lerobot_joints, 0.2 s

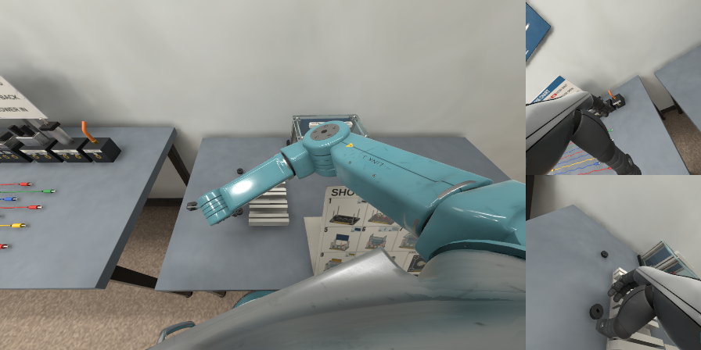R joints 76 7 -109 95 42 -98 137, 433 -46 835, 0 0 -100, 77 -64 0, 44, tips 15 17 124, 24 76 125, 6 76 126. L joints 67 70 -18 118 77 -105 34, 423 377 1213, 0 0 -100, -100 0 0, 96, tips 15 12 123, 21 -106 124, 4 -106 125. Torso joints 342. Base. Head -20 52. Camera 127 -26 1391, 58 -21 -79, -34 -94 0
{"right_j1.pos": 76.0, "right_j2.pos": 7.4, "right_j3.pos": -109.4, "right_j4.pos": 94.9, "right_j5.pos": 41.5, "right_j6.pos": -97.9, "right_j7.pos": 136.9, "right_grip.pos": 46, "right_thumb_x.pos": 15.2, "right_thumb_y.pos": 17.0, "right_thumb_z.pos": 124.3, "right_index_x.pos": 23.5, "right_index_y.pos": 76.1, "right_index_z.pos": 125.0, "right_middle_x.pos": 5.9, "right_middle_y.pos": 75.9, "right_middle_z.pos": 125.6, "left_j1.pos": 66.9, "left_j2.pos": 70.2, "left_j3.pos": -18.3, "left_j4.pos": 118.4, "left_j5.pos": 77.3, "left_j6.pos": -104.6, "left_j7.pos": 34.1, "left_grip.pos": 100, "left_thumb_x.pos": 15.2, "left_thumb_y.pos": 12.0, "left_thumb_z.pos": 123.1, "left_index_x.pos": 21.2, "left_index_y.pos": -105.7, "left_index_z.pos": 124.2, "left_middle_x.pos": 4.1, "left_middle_y.pos": -106.2, "left_middle_z.pos": 125.3, "t1.pos": 342.1, "forward.pos": 0.0, "left.pos": 0.0, "turn_left.pos": 0.0, "pan.pos": -19.9, "tilt.pos": 51.9}

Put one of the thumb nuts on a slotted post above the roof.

{"right_j1.pos": 73.8, "right_j2.pos": 6.1, "right_j3.pos": -110.4, "right_j4.pos": 91.0, "right_j5.pos": 39.8, "right_j6.pos": -95.7, "right_j7.pos": 136.5, "right_grip.pos": 46, "right_thumb_x.pos": 14.7, "right_thumb_y.pos": 16.7, "right_thumb_z.pos": 124.3, "right_index_x.pos": 23.5, "right_index_y.pos": 76.1, "right_index_z.pos": 125.0, "right_middle_x.pos": 5.8, "right_middle_y.pos": 75.7, "right_middle_z.pos": 125.6, "left_j1.pos": 66.9, "left_j2.pos": 70.2, "left_j3.pos": -18.4, "left_j4.pos": 118.4, "left_j5.pos": 77.3, "left_j6.pos": -104.6, "left_j7.pos": 34.1, "left_grip.pos": 100, "left_thumb_x.pos": 15.2, "left_thumb_y.pos": 12.0, "left_thumb_z.pos": 123.1, "left_index_x.pos": 21.2, "left_index_y.pos": -105.7, "left_index_z.pos": 124.2, "left_middle_x.pos": 4.1, "left_middle_y.pos": -106.2, "left_middle_z.pos": 125.3, "t1.pos": 342.1, "forward.pos": 0.0, "left.pos": -0.1, "turn_left.pos": 0.0, "pan.pos": -19.8, "tilt.pos": 51.9}
